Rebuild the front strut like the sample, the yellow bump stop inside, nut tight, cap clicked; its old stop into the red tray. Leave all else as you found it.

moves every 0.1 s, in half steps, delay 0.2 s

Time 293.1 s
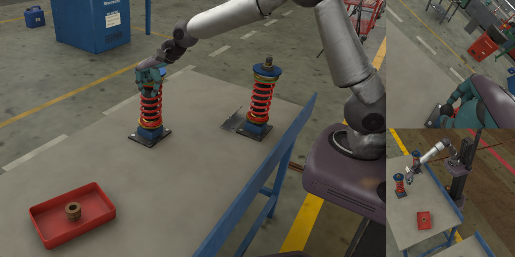C533 R472618492500600500408500540010t515528624i515563625m507545564r490542557l478542552e567526445

R497442620500518500500
R497452625500518500500
R497464614500516500500
R500472596500514500500
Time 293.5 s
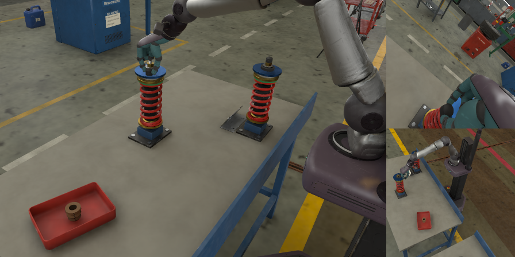C533 R471607508500600500412500548010t515528624i515563625m507545564r490542557l478542552e565528450

R501482570502510501500
R503490545502508501500
R501496522
hold
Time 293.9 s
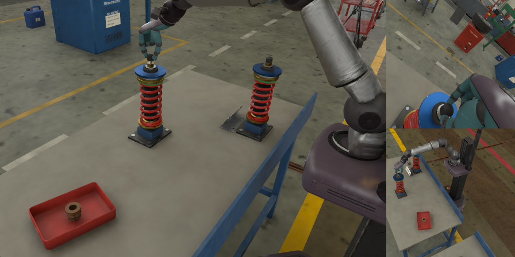C533 R471603522500600500416500554010t515528624i515563625m507545564r490542557l478542552e563532456

hold
hold
hold
R502502501
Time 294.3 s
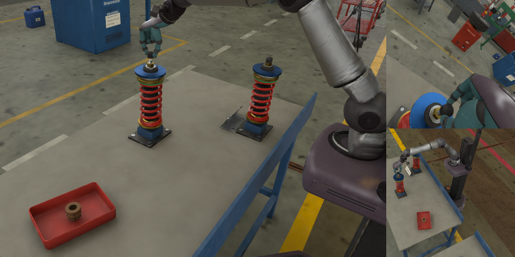C533 R471603524500600500417500555010t515528624i515563625m507545564r490542557l478542552e562533456

R500506500
R500510500
R500512500
R502512501
R503512499
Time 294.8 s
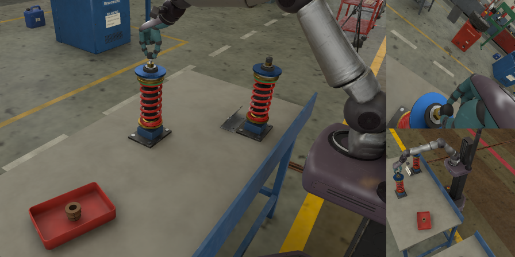C533 R470604524500600500417500555010t515528624i515563625m507545564r490542557l478542552e562533456

R504512502
R503514499
R502512501
R503512499t499508498r500501500
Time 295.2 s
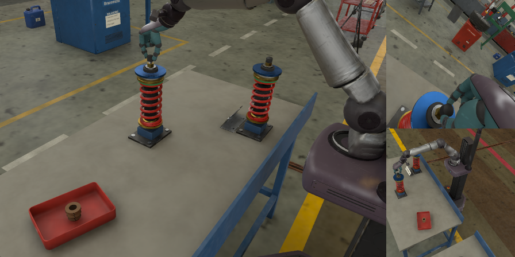C533 R470606524500600500417500555010t515528624i515563625m507545564r490542557l478542552e561534456

hold
hold
Rt501510498i502491498
Rt502512497i502489497r500501499l500500499
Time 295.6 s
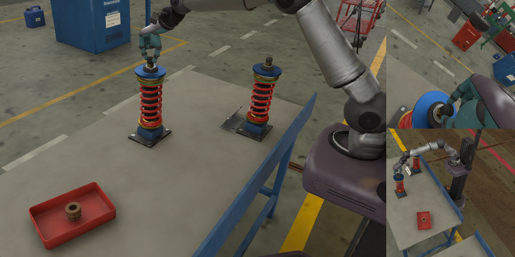C533 R470607524500600500417500555010t514528624i515563625m507545564r490542557l478542552e561534457

R504502502t502513496i502488496m500500499
Rt502515496i502486495
Rt501512497i501489497
Rt500504499i500497499
Rt500499500i500502500m500500501
Rt500497500i500503500
Rt500495500i500505500
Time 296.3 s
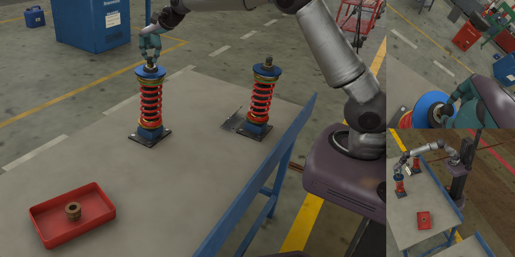C533 R470607524500600500417500555011t515528624i515563625m507545563r490543556l478542551e561534457

Rt500494500i500507500m500499505r500500503l501498502
Rt500497500i500505500m499500506r500498506l501498505
Rm499500506r500496505l500499504
Rt501501500m499500506r500498505l500499503
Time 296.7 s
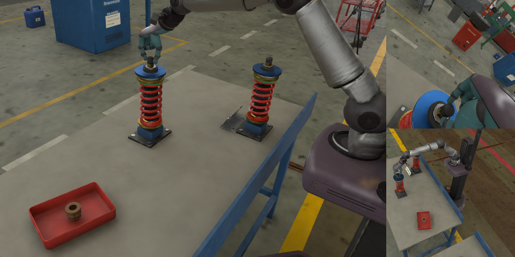C533 R470608524500600500417500555019t514523624i515569625m507544566r490543557l478540552e561534457

Rm500499504r500501503l500500502
Rm500499503r500501504
Rm500500502r500500502l501500502
hold
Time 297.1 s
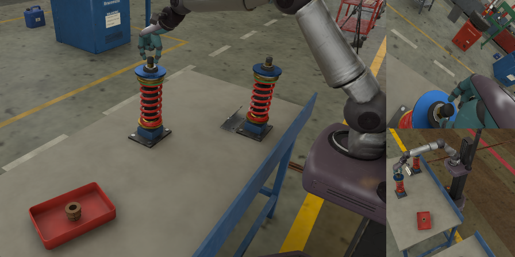C533 R470608524500600500417500555019t515523624i515571625m506544573r490541563l478539556e561534457

Rr500499501l500500502
Rl500500502
hold
R503490499
R503478499
R503462499
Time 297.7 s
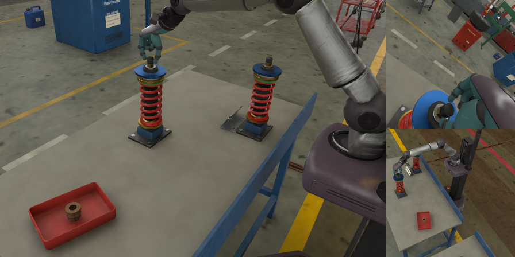C533 R470608524500600500417500555019t515523624i515571625m506544574r490540566l479539559e561534457

R504450502
R502450501
R504458502
R503472499
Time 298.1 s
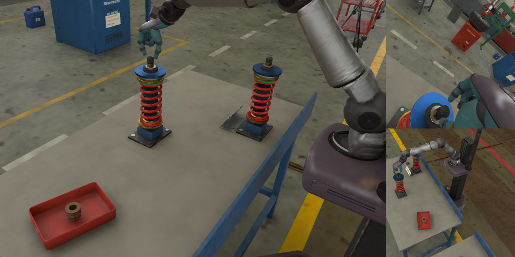C533 R470601524500600500417500555019t515523624i515571625m506544574r490540566l479539559e562533456

hold
hold
hold
hold
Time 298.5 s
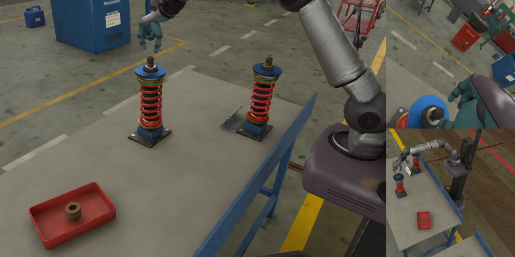C533 R470598524500600500417500555019t515523624i515571625m506544574r490540566l479539559e563532456

Rt504502501i499504500m500500501
Rt527514498i500520500m499502517r500500505l500500501
Rt547534486i501548491m498527545r498510535l499500516
Rt547553469i510562476m497579545r494552554l493522540
Rt523561457i507549475m499600516r493596531l482565537
Rt496552461i509524483m500584483r495590502l482581510
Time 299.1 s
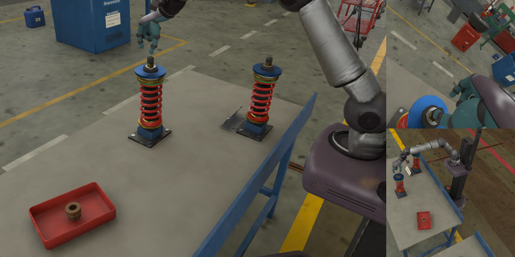C533 R470598524500600500417500555021t552543619i516604623m505554607r490541587l478538569e563532456

R504498502t487530477i505507493r498557478l484561487
Rt493509493i502497502m501512489
Rt496493507i495477517m500480513r500498502l498504496
Rt493478513i491444527m499428519r502452520l502483510
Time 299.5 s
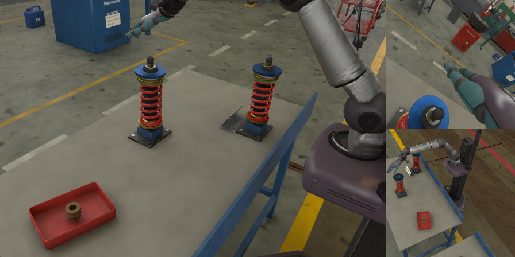C533 R470598524500600500417500555029t560602575i526640601m504652604r483640603l459618590e563532456

Rt482465512i492421520m501399487r505409501l512441512
Rt470456501i497433507m502418458r507410462l518422482
Rt471462495i500462498m503461456r506447446l516440464
Rt480478494l510475464
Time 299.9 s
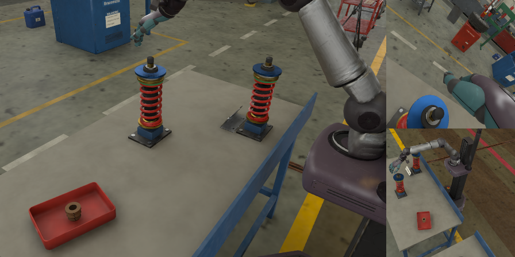C533 R470598524500600500417500555000t547577588i516575629m504563612r485571616l465581603e563532456

Rt492491496m500498493
Rt496497497m500500495r500500497l501499494
R504502500t498497498i500497499r500500499l500500496
R504508500i500497499l500501496
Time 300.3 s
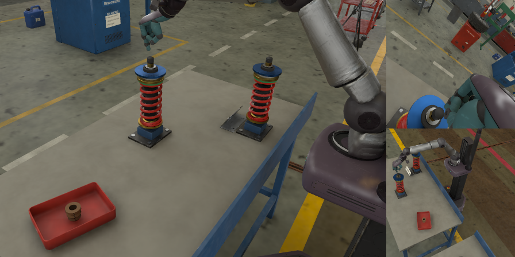C533 R470598524500600500417500555000t524547582i517552626m506543578r490540567l477538564e563532456

R506518502i500497499
R507526503
R509532504
R507530503i500499500
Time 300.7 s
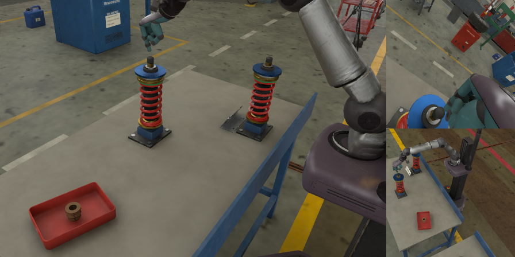C533 R470600524500600500417500555000t522544581i517549625m506544575r490540566l477539560e563533456

R506528501
R504524500e491506501
R504526500498500499500e489508500
R504528500
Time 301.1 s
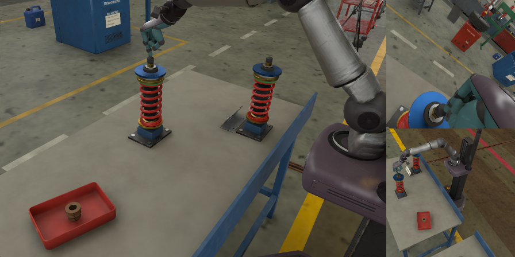C533 R471604525499600501417499555000t522544581i517547624m506544575r490540566l477539559e563533457

R505530498
Ri500502501
R507528499i500503501
hold
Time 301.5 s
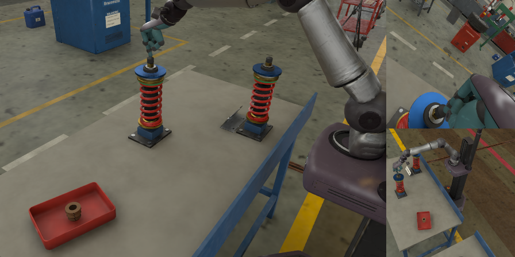C533 R471604525498600501417498555000t522544581i518546624m506544575r490540566l477539559e562533456

Ri499504501
Ri499504501
Ri499503501
R508524497
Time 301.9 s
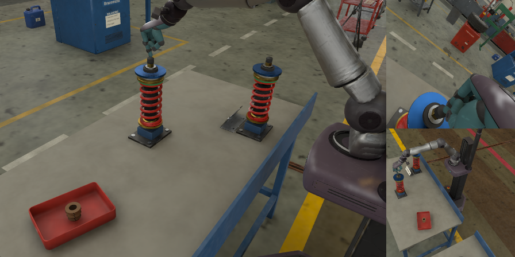C533 R471604525498600501417498555000t522544581i518545624m506544575r490540566l477539559e562533457

R508518497i499504501
R508502497i499503501
R508482497
R514460493i499503501
R523434486i499503501
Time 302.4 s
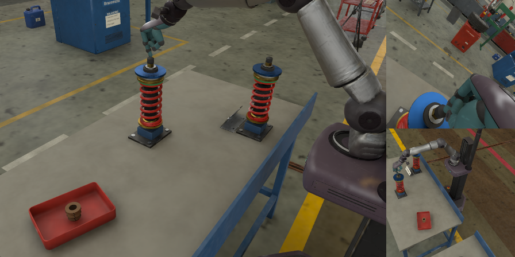C533 R471604525499600500417499555000t522544581i517547624m506544575r490540566l477539559e562533456

R541418474i500499500
R563418459
R576424450
R583430444
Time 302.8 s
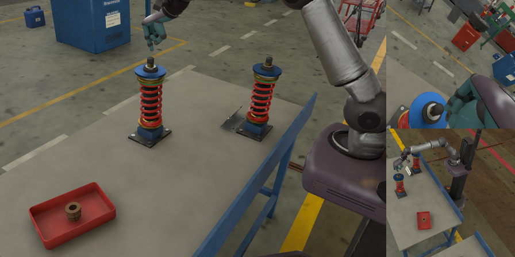C533 R475595523500600500417500555000t522544581i517549625m506544575r490540566l477539559e568527453

R575442452
R558458462
R538474477
hold
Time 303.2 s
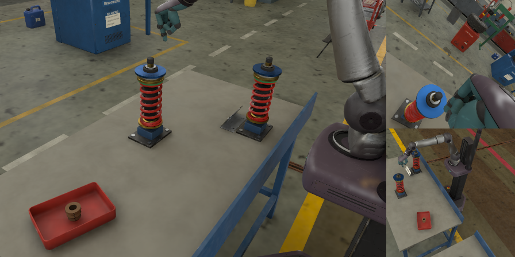C533 R486584515500600500417500555000t522544581i517548624m506544575r490540566l477539559e579518445

R510494496
hold
hold
hold
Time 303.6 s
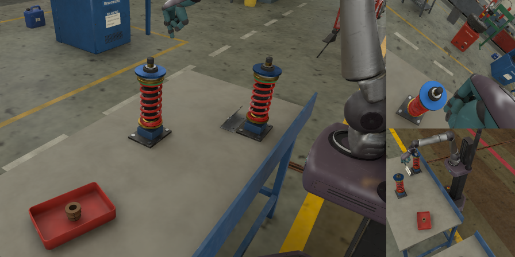C533 R490582513500600500417500555000t522544581i517548624m506544575r490540566l477539559e582517444

R503498499t499500502i500503501
Rt499498517i499517504m500501511r500499505l501499501
Rt496481538i500538504m498514534r499501525l501497515
Rt495458541i502547500m498536547r498527550l499510539
Rt495448525i504541496m498557538r497555550l494543547
Ri504525495m500544518r498564529l493565528
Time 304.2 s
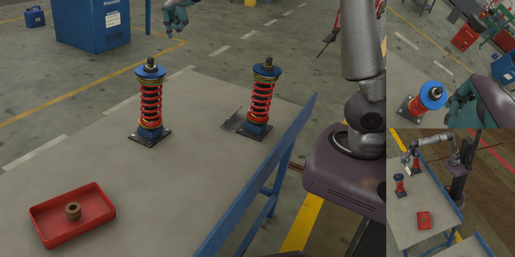C533 R490582512500600500417500555009t519537608i516573629m505548598r490538582l479536568e582517444

Rt499480498m500530502r500539507l495555505
Rt500492499m500512499r500519498l500524495
Rr500507498l501510495
Rt500499500
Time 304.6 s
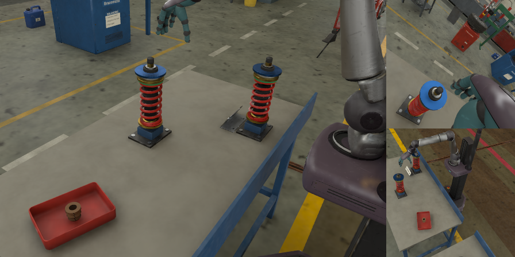C533 R490582512500600500417500555096t515490623i521603625m504602626r488601623l471599605e582517444

Rm500501500
hold
hold
hold
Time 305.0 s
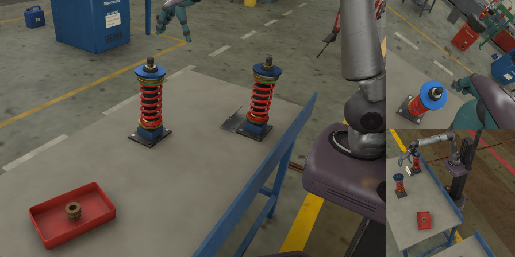C533 R490582512500600500417500555096t515488623i521604625m504606625r487607621l472604602e582517444

hold
hold
hold
hold
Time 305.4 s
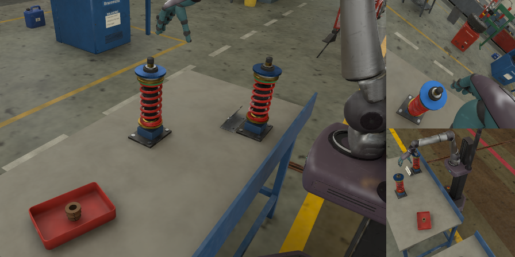C533 R490582512500600500417500555096t515488623i521604625m504606625r487607621l472605602e582517444

hold
hold
hold
hold
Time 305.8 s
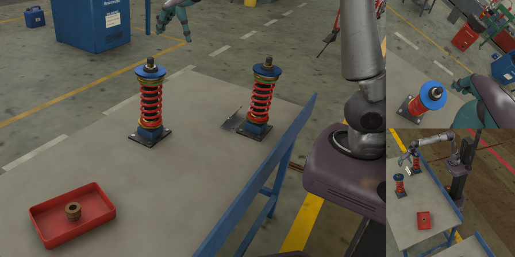C533 R490582512500600500417500555096t515488623i521604625m504606625r487607621l472605602e582517444

done
